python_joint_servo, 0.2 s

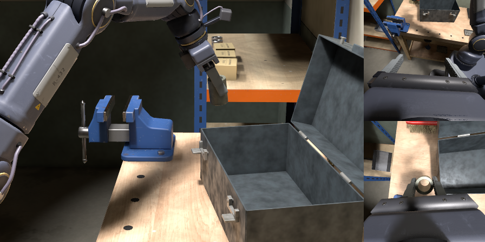R joints 21 34 -8 54 -35 62 -122, 554 -603 1086, 18 -45 -88, -97 -22 -9, 42. L joints -21 -2 -5 108 32 62 98, 362 37 1204, 10 -78 -62, -99 -11 -2, 110. Torso joints 528. Camera -767 -571 1461, 94 4 -33, 4 -100 -1
right.servo_j([0.371, 0.591, -0.136, 0.941, -0.605, 1.088, -2.126])
right.gripper.move(0.042)
left.servo_j([-0.365, -0.032, -0.081, 1.884, 0.561, 1.086, 1.717])
left.gripper.move(0.110)
torso.move(0.528)

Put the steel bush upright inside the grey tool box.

right.servo_j([0.488, 0.510, -0.115, 1.011, -0.562, 1.015, -2.257])
right.gripper.move(0.032)
